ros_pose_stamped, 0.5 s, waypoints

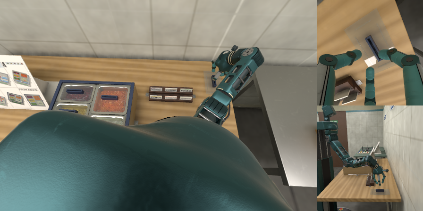R 653 -24 90, 12 6 -99, -54 -83 -12, 38, tips 0 -28 153, 24 14 152, -23 13 152. Base. Camera 82 28 716, 35 20 -91, 49 -87 0
pose: {position: {x: 0.6526, y: -0.0241, z: 0.0898}, orientation: {x: -0.956, y: 0.284, z: -0.048, w: 0.048}}
gripper: {position: 0.0381}
thumb: {thumb_x: 0.0000, thumb_y: -0.0277, thumb_z: 0.1526}
index: {index_x: 0.0239, index_y: 0.0138, index_z: 0.1524}
middle: {middle_x: -0.0232, middle_y: 0.0134, middle_z: 0.1524}
base: {forward: 0.0000, left: 0.0000, turn_left: 0.000}

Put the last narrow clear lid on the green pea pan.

pose: {position: {x: 0.6542, y: -0.0263, z: 0.0272}, orientation: {x: -0.957, y: 0.283, z: -0.050, w: 0.048}}
gripper: {position: 0.0384}
thumb: {thumb_x: 0.0000, thumb_y: -0.0280, thumb_z: 0.1518}
index: {index_x: 0.0244, index_y: 0.0137, index_z: 0.1531}
middle: {middle_x: -0.0235, middle_y: 0.0134, middle_z: 0.1525}
base: {forward: 0.0001, left: 0.0000, turn_left: 0.000}
